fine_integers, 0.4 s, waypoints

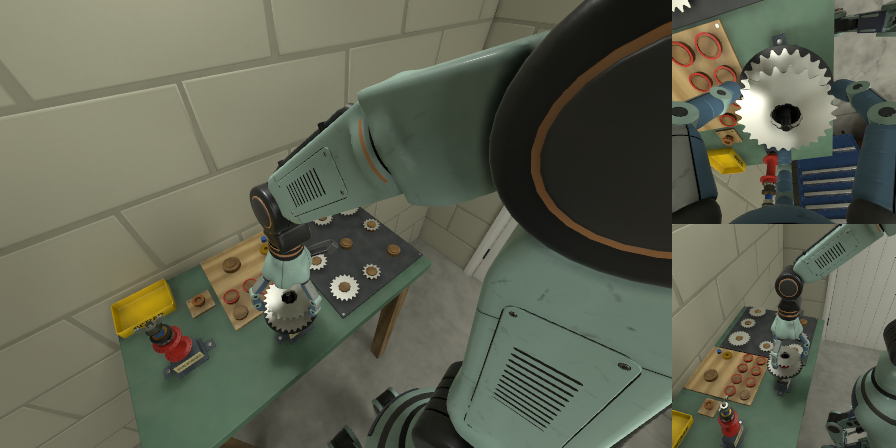R 323 84 149, 2 9 -100, -77 64 4, 101, tips 0 -56 147, 52 30 147, -51 31 146. Base. Camera 40 163 645, 57 -40 -71, -58 -82 0
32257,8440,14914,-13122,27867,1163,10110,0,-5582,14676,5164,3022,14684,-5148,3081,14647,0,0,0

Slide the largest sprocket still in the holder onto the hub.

32257,8440,14514,-13126,27870,1167,8689,0,-5117,14672,4472,2681,14645,-4513,2721,14664,11,-16,0
